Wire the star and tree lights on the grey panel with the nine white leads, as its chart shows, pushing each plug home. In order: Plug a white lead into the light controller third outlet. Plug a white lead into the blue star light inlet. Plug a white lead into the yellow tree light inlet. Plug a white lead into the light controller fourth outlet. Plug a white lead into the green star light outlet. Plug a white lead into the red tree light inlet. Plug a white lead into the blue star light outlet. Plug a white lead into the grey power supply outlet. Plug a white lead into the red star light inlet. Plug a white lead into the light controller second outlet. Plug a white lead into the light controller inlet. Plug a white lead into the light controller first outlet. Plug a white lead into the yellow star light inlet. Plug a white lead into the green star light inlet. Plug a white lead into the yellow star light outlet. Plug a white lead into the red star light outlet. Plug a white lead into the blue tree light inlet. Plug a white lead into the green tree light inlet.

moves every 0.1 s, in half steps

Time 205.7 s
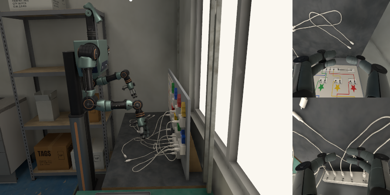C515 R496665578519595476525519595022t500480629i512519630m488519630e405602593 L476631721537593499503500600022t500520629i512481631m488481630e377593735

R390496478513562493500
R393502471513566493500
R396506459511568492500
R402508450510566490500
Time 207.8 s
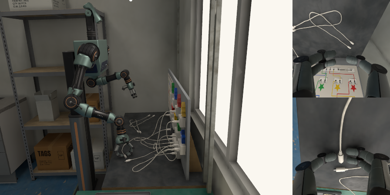C515 R461686559512597477590500543022t500480629i512518629m488519630e383595574 L476631721537593499503500600022t500520629i512481631m488481630e377593735

Rt500504500i500497501m500496500
Rt500505500m500495500
Ri500497501m500495500
Rt500503500i500497501m500495500
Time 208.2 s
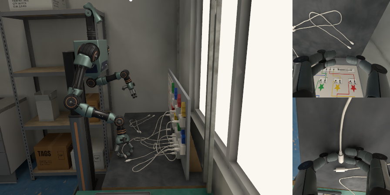C515 R462686559511597477590500543013t500485629i512516629m488515630e383595574 L476631721537593499503500600022t500520629i512481631m488481630e377593735

Rt500503500i500497501m500495500
Rt500503500i500497501m500495500
Rt500503500i500497502m500495500
Rt500498500i500497502m500501500
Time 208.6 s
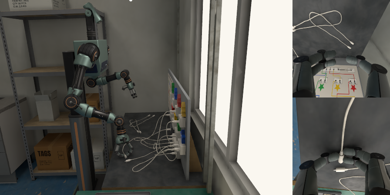C515 R462686559512597477590500543007t500487630i512512630m488511631e383595575 L476631721537593499503500600022t500520629i512481631m488481630e377593735

Ri500497502m500501500
Ri500496501
Ri500496501
Ri500496501
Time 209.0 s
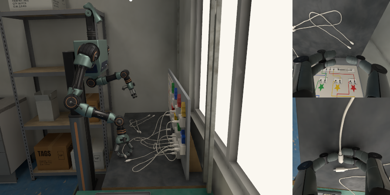C515 R462686559512597477590500543008t500484630i512508630m488512631e383595574 L476631721537593499503500600022t500520629i512481631m488481630e377593735

Rt500501500i500501501m500499500
Rt500509496i500496498m500493497
Rt500516490i500491494m500488493
Rt500520486i500486491m500484490
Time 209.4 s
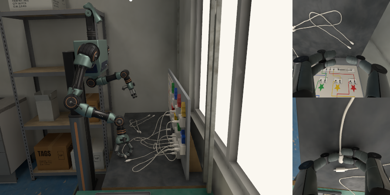C515 R461686559511597477590500543005t500487629i512507629m488511631e383595574 L476631721537593499503500600022t500520629i512481631m488481630e377593735

R497500500t500520486i500485491m500483489
R497494500
R497484500
R499472498t500519486i500486492m500483490
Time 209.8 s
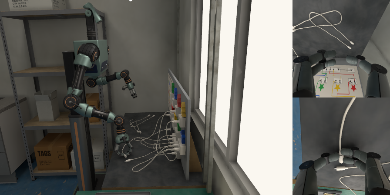C515 R461684559511597477590500543004t500487630i512507629m488511631e383595574 L476631721537593499503500600022t500520629i512481631m488481630e377593735

R500464500t500516489i500488494m500486492
R498460501t500515490i500489494
R498462501m500486492
R500474500
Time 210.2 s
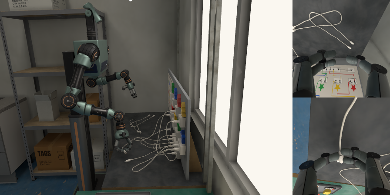C515 R461676559511597477590500543004t500487630i512507630m488511631e380593571 L476631721537593499503500600022t500520629i512481631m488481630e377593735

hold
hold
hold
hold
R500474510
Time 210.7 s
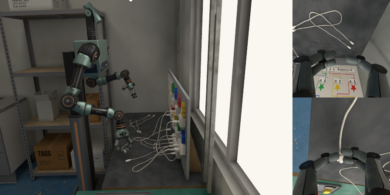C515 R461676559511597477590500543004t500487630i512507630m488511631e380592571 L476631721537593499503500600022t500520629i512481631m488481630e377593735

R499448523502494499500
R499434547502478496500
R503434569505462494500t500517488i500487492m500485491
R512438585507448490500t500519486i500486491m500483490
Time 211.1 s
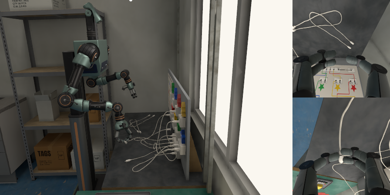C515 R462663570518597482581496559004t500487630i512507630m488511631e375591572 L476631721537593499503500600022t500520629i512481631m488481630e377593735

R524442584510438490500t500521484i500484490m500482488
R539448578511434492500
R553454570511434492500m500481488
R567458565514432492500
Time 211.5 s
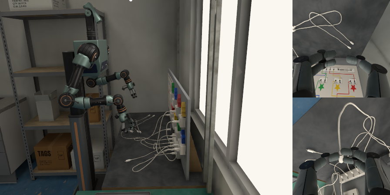C515 R471653586529596500545486588004t500487630i512507630m488511631e374592578 L475631721537593499503500600022t500520629i512481631m488481630e377593735

R574462558515436494500t500520485i500485490m500482489
R585466550515440497500t500517489i500488493m500485492
R594472541512448499500t500516489
R599480532507464500500
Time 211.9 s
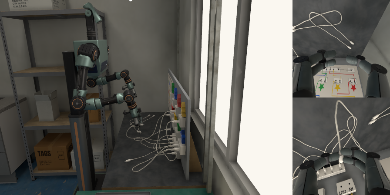C515 R489646596526594520507477597004t500487630i512507630m488510632e392598578 L476631721537593499503500600022t500520629i512481631m488481630e377593735

R604488521504482499500
R604496511503494500500
R606500503
R602504498t500518487i500487492m500484490
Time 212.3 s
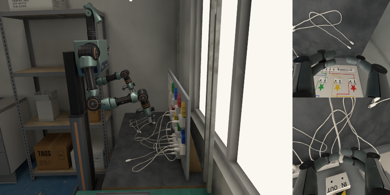C515 R511646598525594523503475597004t500487630i512507630m488510632e415601584 L476631721537593499503500600022t500520629i512481631m488481630e377593735

R599504498499500498500t500520486i500485491m500482489
R585502498t500521483i500484489m500481487
R560500498
R530500498
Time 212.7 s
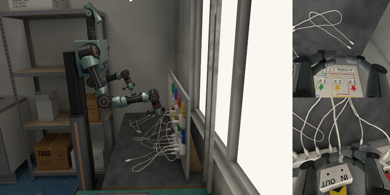C515 R527647598525594523502476597004t500487630i512507630m488510632e432598587 L476631721537593499503500600022t500520629i512481631m488481630e377593735

R509498499t500520485i500485490m500482488
R497498500t500517488i500487492m500484491
Rt500516489i500488493m500485491
hold
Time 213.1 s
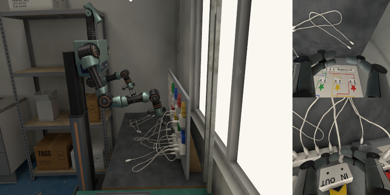C515 R527647598525594523502476597004t500487631i512507631m488510632e433597587 L476631721537593499503500600022t500520629i512481631m488481630e377593735

R500498500
R512496499
R523494501501498502500
R527494500
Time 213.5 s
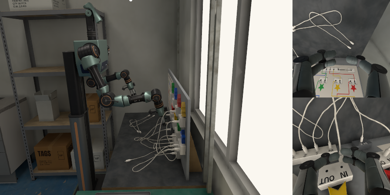C515 R531647598524594523502475597004t500487631i512507631m488510632e436596587 L476631721537593499503500600022t500520629i512481631m488481630e377593735

R524498500
R519498499
R514496499
R510496500
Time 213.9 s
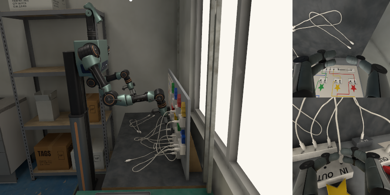C515 R535647598524594524502475597004t500487631i512507631m488510632e441595588 L476631721537593499503500600022t500520629i512481631m488481630e377593735

R510496500
R512496499
R514496499
R516494498t500519486i500486491m500484490
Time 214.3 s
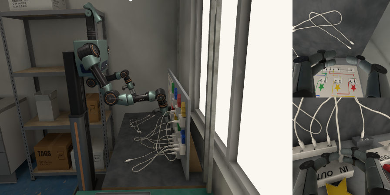C515 R536647598524594524502475597004t500487631i512507631m488510632e443593588 L475631721537593499503500600022t500520629i512481631m488481630e377593735

R519494499t500520485i500485490m500482489
R520494498t500522483i500483489m500481487
R520494498
R516494498
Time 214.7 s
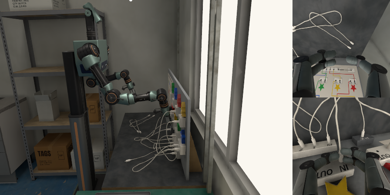C515 R538647597523594524502475597004t500487631i512506631m488510632e445592588 L475631721537593499503500600022t500520629i512481631m488481630e377593735

hold
hold
hold
R506496501
R498498501
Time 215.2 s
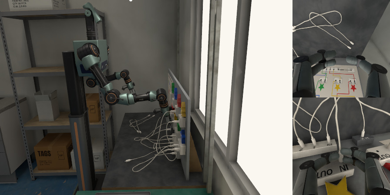C515 R538647597524594523502475597004t500487631i512506631m488510632e445593588 L475631721537593499503500600022t500520629i512481631m488481630e377593735

R493500500
R491500501
Rt500521484i500485489m500482488
Ri500484489m500481488
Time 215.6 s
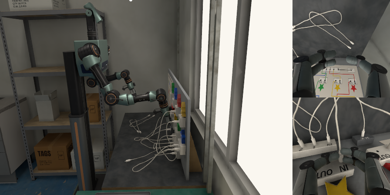C515 R538647597525594523502475597004t500487631i512506631m488510632e443593588 L476631721537593499503500600022t500520629i512481631m488481630e377593735

R493500500500500500500t500522483
hold
Rm500481487
R496498501
R497498500
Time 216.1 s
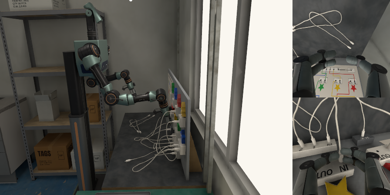C515 R538647597525594523502475597004t500487631i512506631m488510632e443593588 L476631721537593499503500600022t500520629i512481631m488481630e377593735

Rt500516488i500490492m500487491
Rt500503496i500503497m500499496
Rt500494498i500512499m500508498
Rt500492499i500513500m500509499
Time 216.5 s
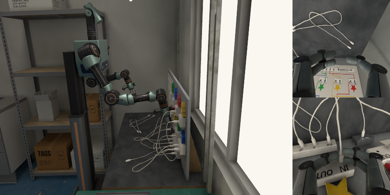C515 R537647597525594523502475597010t500485629i512512629m488513630e443593588 L476631721537593499503500600022t500520629i512481631m488481630e377593735

Rt500491500i500511501m500509500
Rt500496501i500505501m500504501
Rt500499500i500501500
Rt500501500i500499500
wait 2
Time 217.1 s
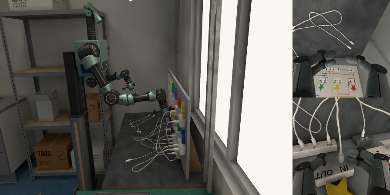C515 R537647597525594523502475597022t500480629i512519630m488519631e443593588 L476631721537593499503500600022t500520629i512481631m488481630e377593735

R476480498500510500500
R452466495497522500500
R419462497496536501500
R396466499496548501500
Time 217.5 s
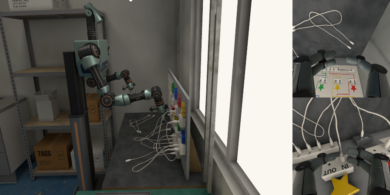C515 R532643597527594519512477597022t500480629i512519630m488519631e434597588 L476631721537593499503500600022t500520629i512481631m488481630e377593735

R384472500496560501500
R380476498494568502500
R385480491494572505500
R391482482495574506500
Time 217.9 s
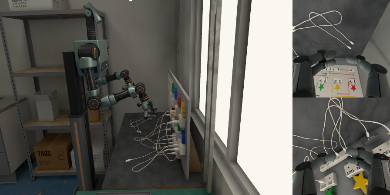C515 R506637596531595501556481580022t500480629i512519630m488519631e411602596 L476631721537593499503500600022t500520629i512481631m488481630e377593735

R400484471495574506500
R408490461495574506500
R417502449495574506500
R424516442496576508500
